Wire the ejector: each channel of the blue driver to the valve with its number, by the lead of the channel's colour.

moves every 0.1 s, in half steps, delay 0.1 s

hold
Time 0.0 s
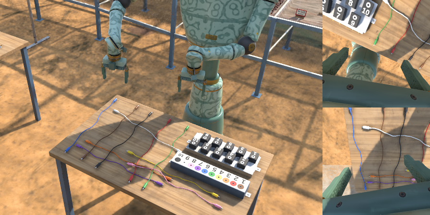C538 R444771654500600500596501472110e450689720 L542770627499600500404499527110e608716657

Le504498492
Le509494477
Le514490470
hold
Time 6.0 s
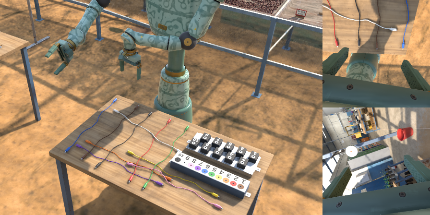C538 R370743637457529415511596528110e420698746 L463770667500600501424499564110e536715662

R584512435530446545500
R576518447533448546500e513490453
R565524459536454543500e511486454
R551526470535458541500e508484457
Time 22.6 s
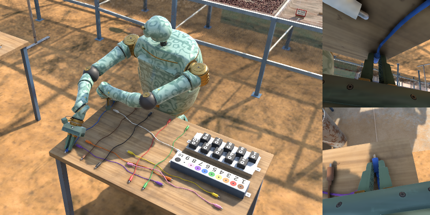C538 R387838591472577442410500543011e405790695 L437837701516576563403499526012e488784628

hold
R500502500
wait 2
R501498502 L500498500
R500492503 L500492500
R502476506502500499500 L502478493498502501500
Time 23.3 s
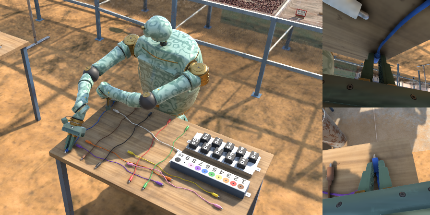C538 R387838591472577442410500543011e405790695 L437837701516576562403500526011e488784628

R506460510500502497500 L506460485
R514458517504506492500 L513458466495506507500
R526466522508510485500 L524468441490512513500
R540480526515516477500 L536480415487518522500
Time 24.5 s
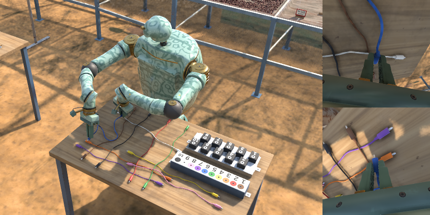C538 R417828605503595470438525575011e405782692 L454827649491594532431471566011e521773594

R592488522522526461500 L532488382475530536500
R595482520521526459500 L531486385475530536500
R596478518522528458500 L531482385474532537500
R598474514522528458500 L531476388474532540500
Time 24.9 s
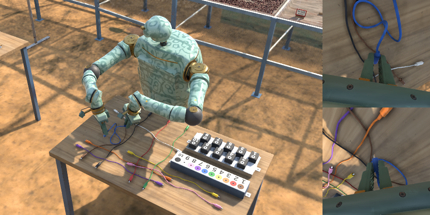C538 R436825609527595482463527589011e408784689 L461825623470593519457469585011e545775587

R600470510522528458500 L531472391474532540500
R603466505522526458500e537536482 L526470397472532539500
R602464498522526461500 L520470408474530537500
R587470492517522467500 L514472426479526531500
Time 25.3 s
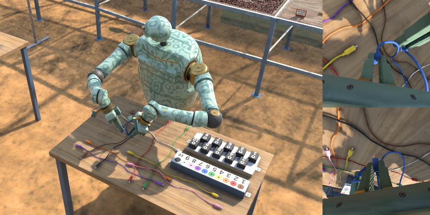C538 R458819611553584489491519598011e415790686 L467819599447584512487478597011e568779588

R563478491512516477500 L508478454485520523500
R537486495506510485500 L504486476490512513500
R514492498 L501494492
L500498500498500501500
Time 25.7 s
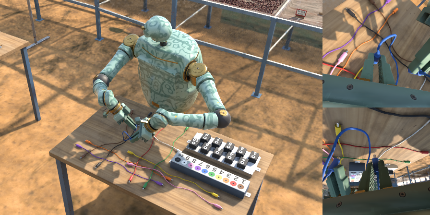C538 R473814609566574489506509599011e421795683 L469814587434574512505489599011e577780591

R498500501500500500500
hold
hold
hold
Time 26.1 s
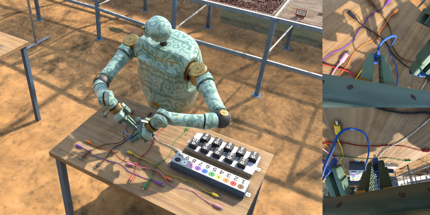C538 R473814609567574489507509599011e422795683 L469814587433574511505490599011e577780591

R501498502
hold
hold
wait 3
B499504501
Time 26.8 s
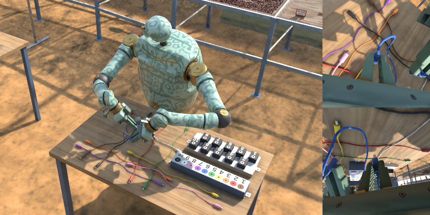C538 R473814609567574489507509599011e422795683 L469814587434574511505490599011e577780591

B497511504
B494518507
L506498500501500502500 B492525509
B491531511
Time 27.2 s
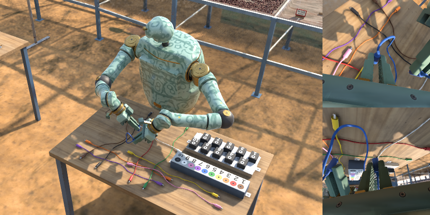C538 R478814607567574489506509599011e426795680 L474814585434574510504490599011e583780590

B489537513
B487541515
B486545516
B485547517
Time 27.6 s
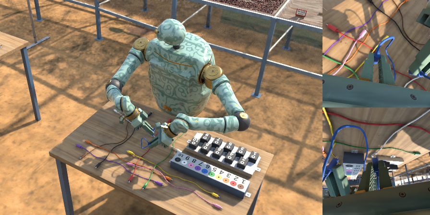C538 R498814599567574492502509600011e443795670 L495814576433574508500489599011e603780586

B485548518
B485548518
B486547517
B486544516
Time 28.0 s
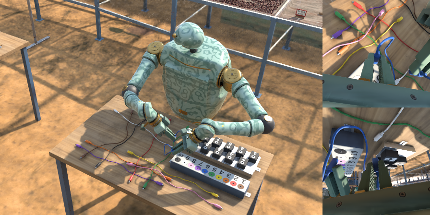C538 R525814589567574496496509600011e466795657 L524814567432574504495489599011e631780582

B487541515
B489536513
B491530511
B493524509
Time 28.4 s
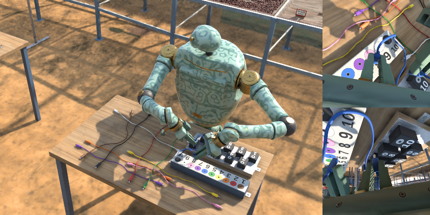C538 R549814582567574499492509599011e487795647 L549814560432574501490489599011e655780579

B495518506
B497510503
hold
hold
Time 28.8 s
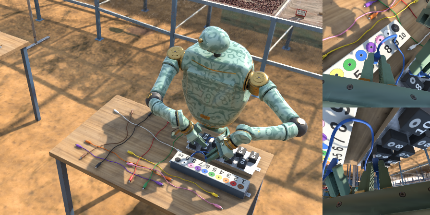C538 R560814579567574500490509599011e496795643 L560814557432573500489489599011e665780579

hold
hold
R513494503503504495500 L509494489497504505500
R525488505508508491500 L515488477491508511500
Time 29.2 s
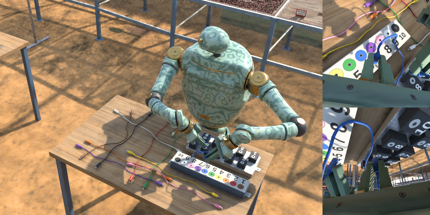C538 R559814579568574500490509599011e496795643 L559814557432574500488489599011e665780579

R544486505511510485500 L517486467486512514500
R555490506513512484500 L512490464484514516500
R554502505508510488500 L495504475489510512500
R548512504505506493500 L478516487495506507500
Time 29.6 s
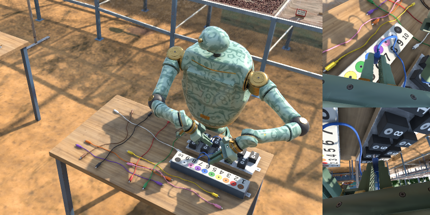C538 R568812580574567500498502600011e500799643 L562812550426567500498498600011e668781581

R533514501 L476516494
R521512500 L482512500
R511508501
L497500503
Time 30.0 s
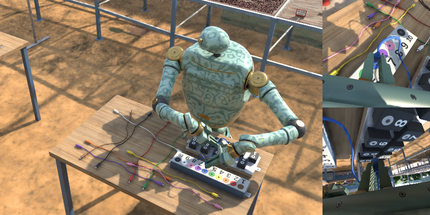C538 R576814580576565500500500600011e505802643 L558815548424564501500500600011e665784580

hold
R498498501
hold
hold
R501504502 L501500502498500510500
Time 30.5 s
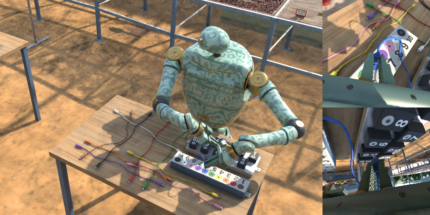C538 R576815580576565500500500600011e505802643 L557815548424565500500500600011e664785580

R503510503 L500502503497500521500
R504512505 L501502504498500525500
R503510503 L501502504498500523500
L500502503499500514500
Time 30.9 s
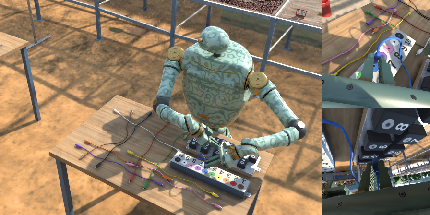C538 R577817581576565500500500600011e506803643 L557816549415553499500501600011e668788582

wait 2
L501498502
hold
L501504502
L503510503
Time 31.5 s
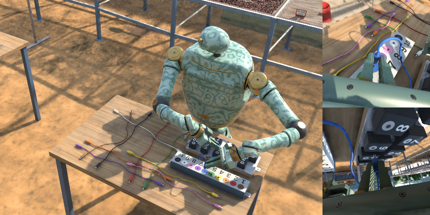C538 R577817581576565500500500600011e506803644 L557816549413549499500502600011e669789584

L503512503
L501512502
L498516501
L498520501
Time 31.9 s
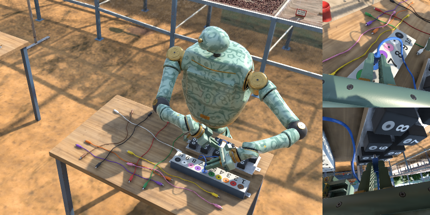C538 R577817581576565500500500600011e506803644 L558819549413549499500502600011e669790584

L500522503
L500524503
R500500500 L500524503
L501522502
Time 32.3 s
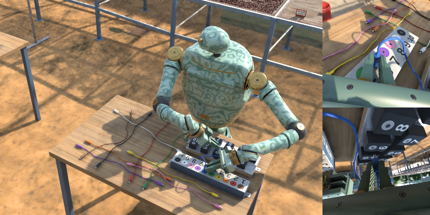C538 R577817581576565500500500600011e506803644 L558822549412548499500502600012e669792585

L501528502
L501530502
L501532502
hold
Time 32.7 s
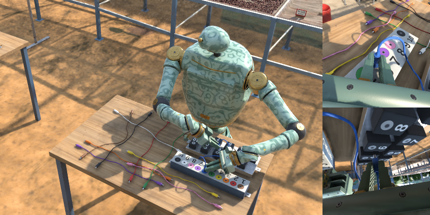C538 R577817581576565500500500600011e506803644 L558822549411546499500502600012e669793585

L501518502
L501506502
L501502502
hold
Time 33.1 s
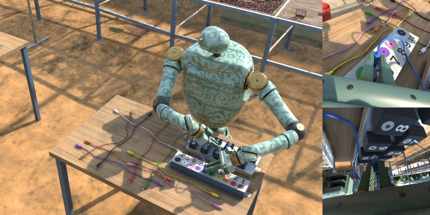C538 R577818581576565500500500600011e506804644 L558822549412548499500502600011e669793585

hold
R501502502
R501508502
R500514503
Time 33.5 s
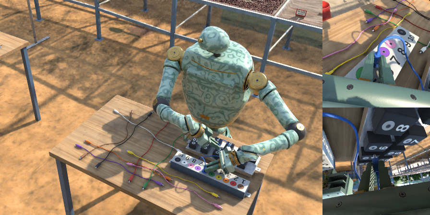C538 R577818581576565500500500600011e506804644 L558822549413549499500502600011e669792585

R500514503
R501516502
R500520500
R500520500
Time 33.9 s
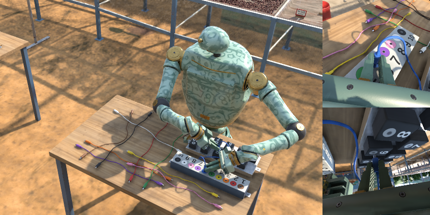C538 R577821581576565500500500600011e506805645 L558822549413549499500502600011e669792585

R501522502
R501524502 L501502502
R501524502
R501524502
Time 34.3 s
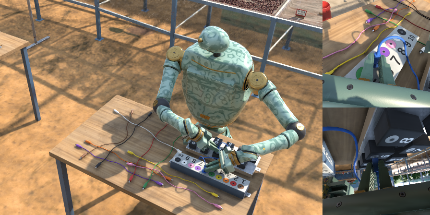C538 R577823581577563499500501600011e506806645 L558822549413549499500502600011e669792585

R501522502
R501524502
R501526502
R501518502
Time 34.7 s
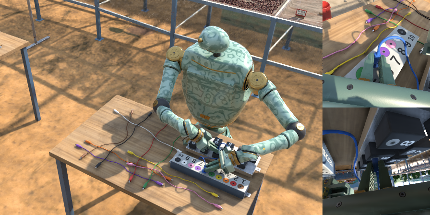C538 R577824581578563499500501600011e506807646 L558822549413549499500502600011e669792585

R501506502
R501500502
hold
hold
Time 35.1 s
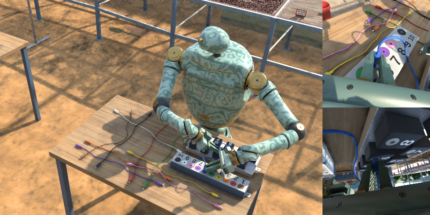C538 R577824581577564500500500600011e506806645 L558822549413549499500502600011e669792585

L500498500500500500500
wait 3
R500498503500500500533 L501498502500500500532
hold
hold
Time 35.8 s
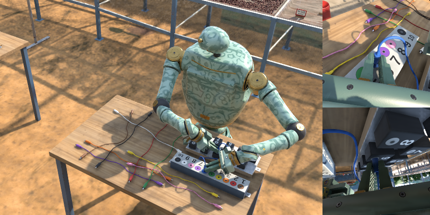C538 R577824581576565499501500600013e506806645 L558822549413549499500501600020e669792585

hold
R497498500 L503500500
R490494501 L511500501
R480486501 L524494504499500498500
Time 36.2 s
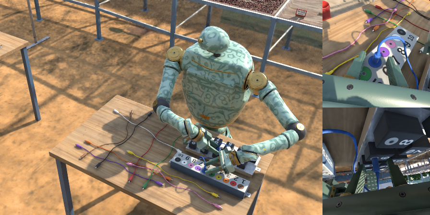C538 R576823581576565500500500600044e506806645 L558822549413549499500501600043e669792585

R464476501 L542484504
R450468500 L557476502
R440462500 L568472500
R439456502 L571468503
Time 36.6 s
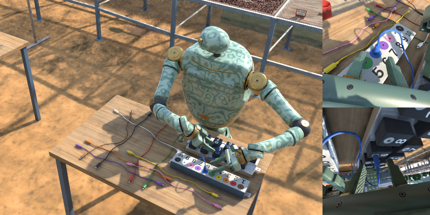C538 R569819581576565499501500600044e501804646 L567819549413550499500502600043e676788588

R442450502 L568462503
R449440501 L557450502
R466424500 L537428500
R482406500 L520406499
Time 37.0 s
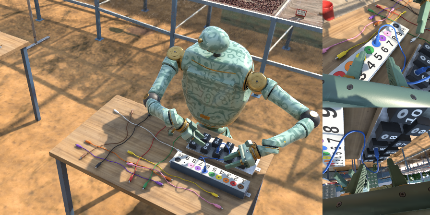C538 R556808581576565499501500600044e492797646 L581811549413550499500502600043e686779594

R493394501 L507390499
R496392501500500503500e502434477 L499388498
R489402499501500507500 L493396495496504493500
R472426495501500517500 L488418492492508481500
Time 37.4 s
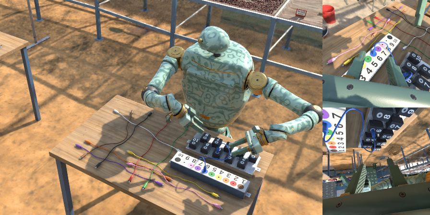C538 R553785581576565499501500600044e491783642 L583788549413550499500502600043e687773594

R444462489501500533500 L479450484485514466500
R420500486499500545500 L474478475480518454500e411484431
R411536484500500550500 L476502468476520447500
R406562485500500550500 L480516467475520445500
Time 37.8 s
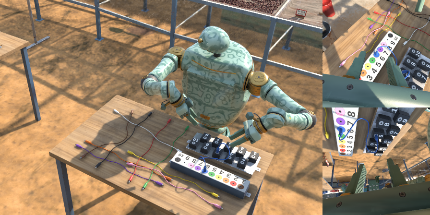C538 R542776579559581500501500600044e489764640 L580776546427569501512511599043e673772582

R406578485500500550500 L485524463475520448500
R406586485500500550500 L488532461475520448500
R403586484500500550500 L492540457476520447500
R402580486498500551500 L494552453476520447500
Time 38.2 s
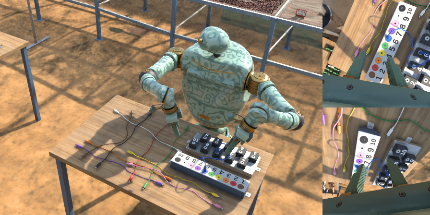C538 R521793575526597501501499600044e487759642 L576781537459591494533521592043e654765573

R398576484498500551500 L493566448475520445500
R398572484500500552500 L493574445475522445500
R398568484498500554500 L491578442474522444500
R399560483500500552500 L490582441475522445500
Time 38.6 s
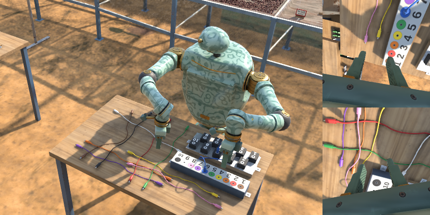C538 R499810572487599501501499600044e487761641 L574793526496598480555519581043e636764569

R406550485500500550500e524510488 L487588443475522448500
R418542486499500545500e525510487 L486596446477520451500
R429534487498500541500e527514488 L487596453480518457500
R443528488498498535500e527518488 L486588462483516464500
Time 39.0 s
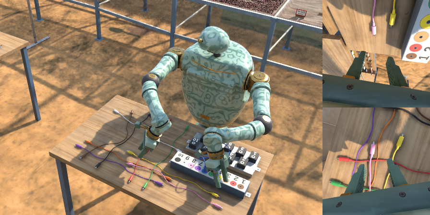C538 R477821569452588501501499600044e491764639 L571812513528588461571508570043e618773571

R462516492499498524500e521516490 L491566474487512475500
R479510497499500514500e513512494 L494542484490508485500
R493504498
hold
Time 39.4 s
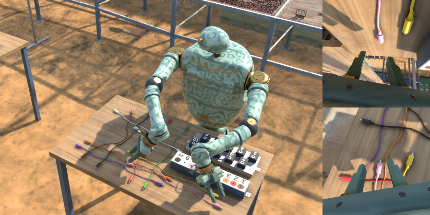C538 R468826567436577501501499600044e496767637 L569825506541576450577500563043e606779575

hold
hold
L501502502
hold
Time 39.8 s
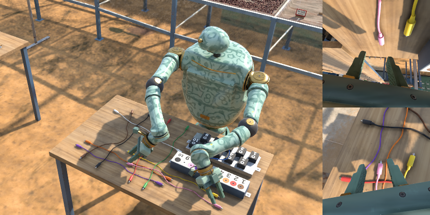C538 R468826567436577501501500600044e496767637 L569826506541576450578500563043e606780575

L501502502
L501502502
hold
hold
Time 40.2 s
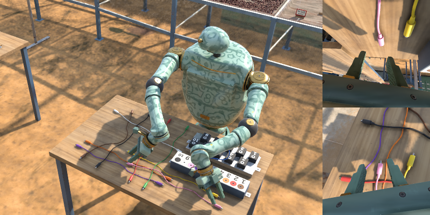C538 R468826567436577501501500600044e496767637 L569827506541576450578500563043e606780575

R501514502500500500483 L501512502500502500484
R503530500 L503526503
R503546500500502500500 L501540504503502500500
R503550500 L500544503
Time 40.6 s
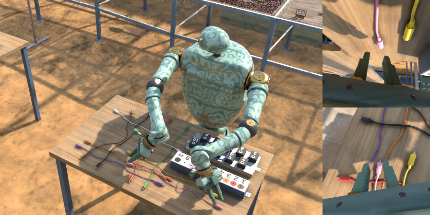C538 R468829567436577501501499600027e497770636 L569830506540576449578500562027e606781575

R501540502 L500536503
R501522502 L501522502
R501510502 L501508502
hold
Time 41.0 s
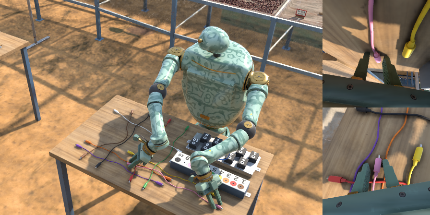C538 R468837567435576502502500600027e501776636 L569838506540577450579499562027e605785576

hold
R501508502499500498500
hold
hold
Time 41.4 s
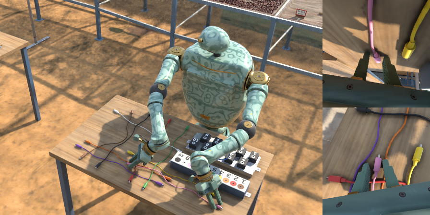C538 R468837567435576501502500600027e501776636 L569838506540576449579500562028e605785576

hold
Re502498499
Re506488495
hold
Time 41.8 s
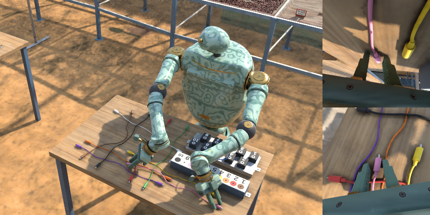C538 R468837567435576501502500600027e501775636 L569838506540576449579500562028e605785576

Re507488496
Re510484494
R500508497
R500506494
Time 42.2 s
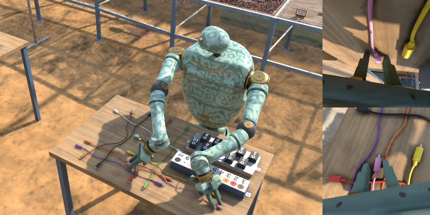C538 R468837567435576501502500600027e503772635 L569838506540576449579500562028e605785576

R500506487
R500508484
R501510489
R500512494
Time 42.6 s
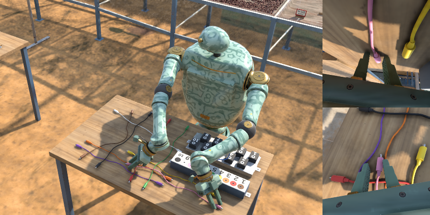C538 R468837565435576502502500600028e508776633 L569838506540576449579500562028e605785576

R500514497
R500516497
hold
hold
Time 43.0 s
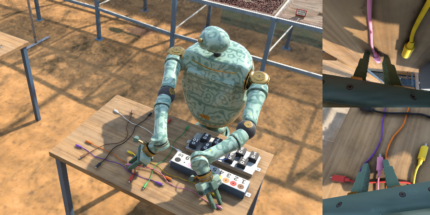C538 R468838565435576502502500600028e512779633 L569838507540577449579500562028e605785576

R499516498499500498472 L499504498500500500472
R498516501
R500516503
R500516503499500496500 L499504498
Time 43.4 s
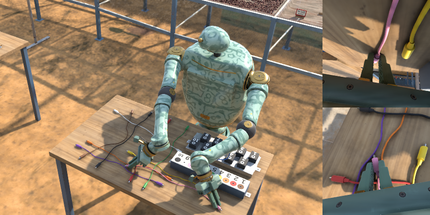C538 R468837565434575502502500600012e511779633 L569838507540576449579500562012e605785576

hold
R501514502 L499502498
R503506503 L499494498
R504494502 L498482501
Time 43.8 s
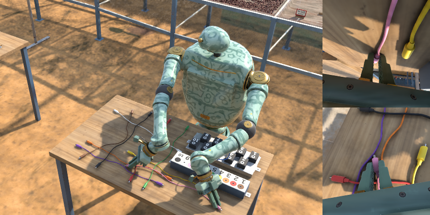C538 R468837565435576501502500600012e509776633 L569838507540576449579500562011e605785576

R507466502e470470507 L497454505
R508434504499500496500 L493430511500498503500
R508408504496502493500 L490408522501492510500
R511402507494506487500 L489400533500486516500e520454486
